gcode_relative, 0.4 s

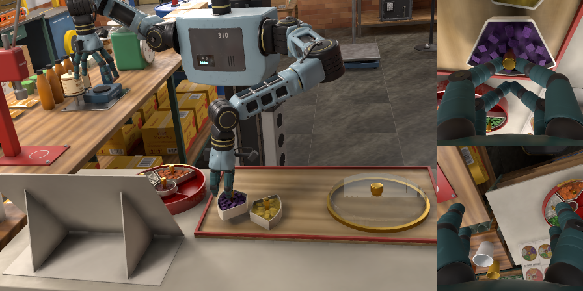R 351 -319 331, 0 0 -100, 0 100 0, 112, tips 19 -66 131, 19 66 131, -19 66 131, -19 -66 131. L 523 197 81, 4 -12 -99, 94 34 0, 8, tips 19 11 129, 19 -13 130, -19 -4 129, -19 5 130. Base. Camera 1523 803 751, -78 -47 -42, -46 88 -12

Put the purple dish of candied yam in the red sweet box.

T2 G91 G1 X0.9 Y-0.3 Z7.3 A0.0 B0.0 C0.0 S0.0
T2 M100 (thumb) -0.6 -2.9 -2.6
T2 M100 (index) 0.0 2.0 -5.0
T2 M100 (middle) 0.0 3.1 -4.0
T2 M100 (ring) 0.0 -3.1 -4.1
